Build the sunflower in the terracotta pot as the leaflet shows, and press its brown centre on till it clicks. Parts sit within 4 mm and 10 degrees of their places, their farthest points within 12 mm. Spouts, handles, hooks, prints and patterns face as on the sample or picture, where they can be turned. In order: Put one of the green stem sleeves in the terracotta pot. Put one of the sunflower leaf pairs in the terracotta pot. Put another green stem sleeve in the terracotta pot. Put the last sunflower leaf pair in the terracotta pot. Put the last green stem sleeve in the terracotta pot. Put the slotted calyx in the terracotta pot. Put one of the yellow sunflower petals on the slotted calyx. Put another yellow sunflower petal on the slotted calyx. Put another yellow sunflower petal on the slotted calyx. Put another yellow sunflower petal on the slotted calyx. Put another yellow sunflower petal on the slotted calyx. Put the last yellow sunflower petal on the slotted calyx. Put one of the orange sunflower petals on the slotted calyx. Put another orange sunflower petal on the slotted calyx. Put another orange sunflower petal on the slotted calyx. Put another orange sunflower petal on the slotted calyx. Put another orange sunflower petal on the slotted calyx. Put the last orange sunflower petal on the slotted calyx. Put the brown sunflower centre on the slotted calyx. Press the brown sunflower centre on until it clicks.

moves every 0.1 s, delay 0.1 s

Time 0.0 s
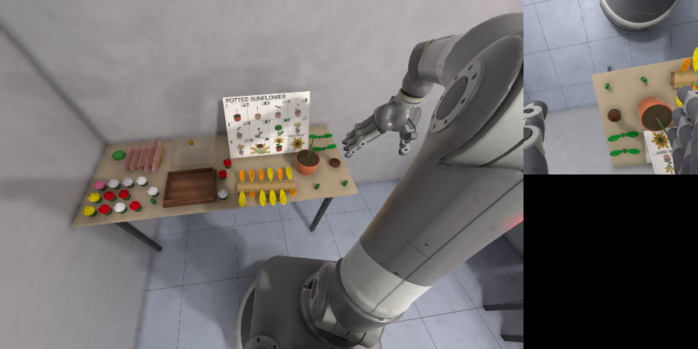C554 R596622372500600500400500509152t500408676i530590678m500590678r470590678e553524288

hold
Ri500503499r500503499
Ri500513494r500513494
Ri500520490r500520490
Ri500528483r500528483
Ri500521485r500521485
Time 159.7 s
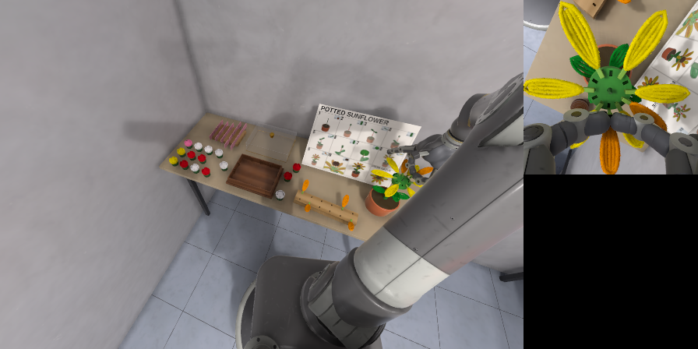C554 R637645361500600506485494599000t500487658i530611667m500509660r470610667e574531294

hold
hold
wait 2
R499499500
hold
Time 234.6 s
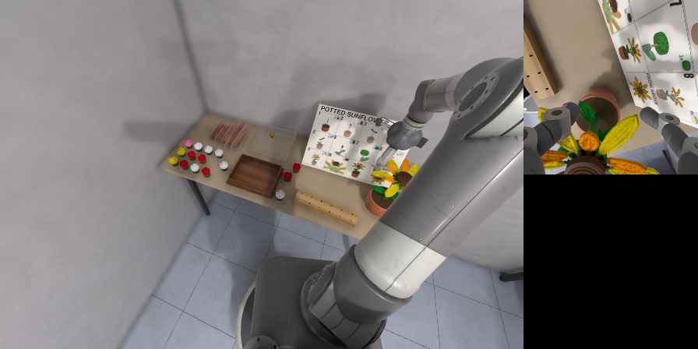C554 R620649382500600500571500570075t500449676i530624657m500548678r470624658e577536304

hold
hold
R502497501500503500500
R504492502500505500500
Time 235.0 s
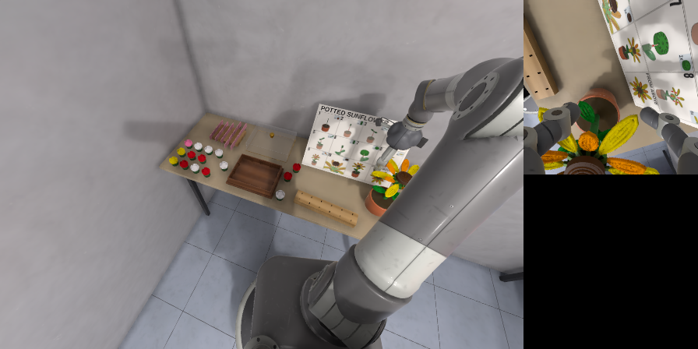C554 R620649382500600500571500570075t500449676i530624657m500548678r470624658e577536304

R504479501500504500500e500497494
R502467497
R503462487
R505464478
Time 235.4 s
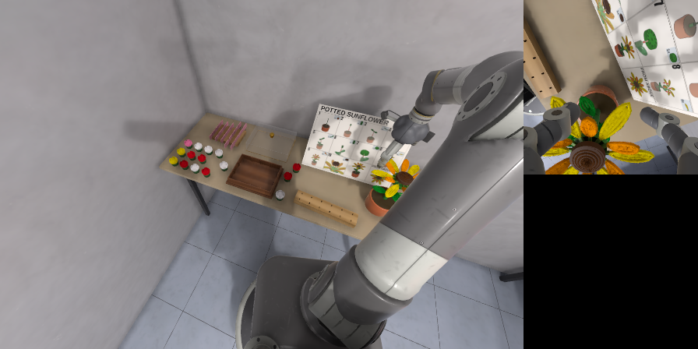C554 R622641382500600500575500566075t500449676i530624657m500548678r470624658e576535302

R508468472
R508472470
R506478476
R504485483
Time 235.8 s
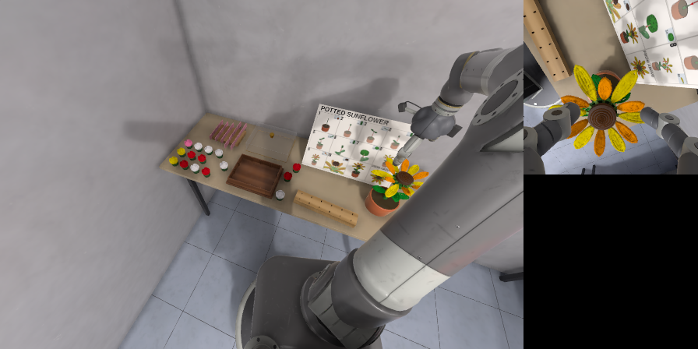C554 R624628372500600500575499566075t500449676i530625657m500548678r470624658e571529292

R503493492
hold
hold
hold
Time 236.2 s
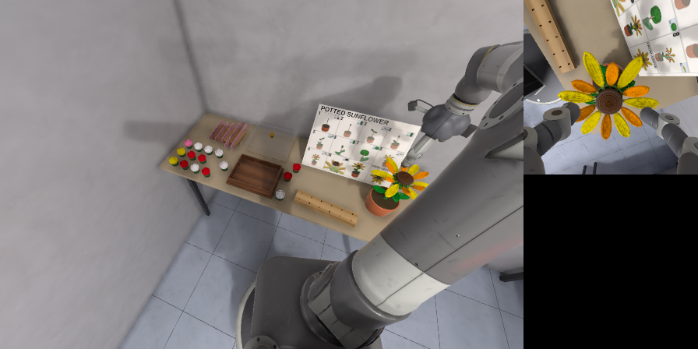C554 R626622366500600500575500566075t500449676i530625657m500548678r470624658e569528289

hold
hold
hold
hold
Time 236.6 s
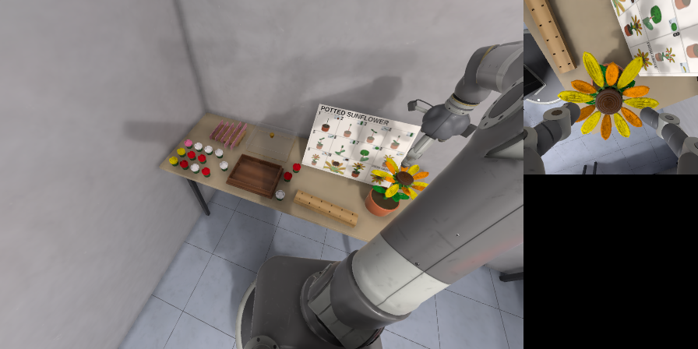C554 R626622366500600500575500566075t500449676i530625657m500548678r470624658e569528289

hold
hold
hold
hold
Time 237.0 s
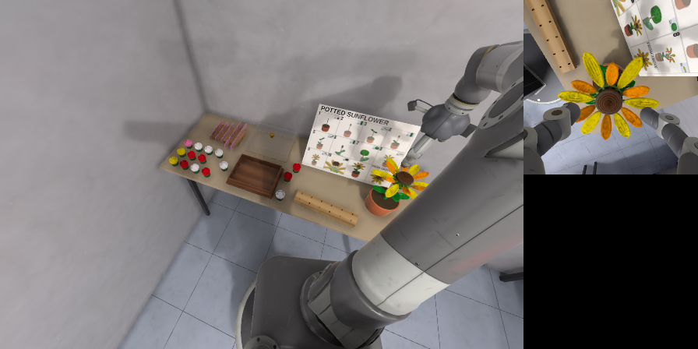C554 R626622366500600500575500566075t500449676i530625657m500548678r470624658e569528289

done
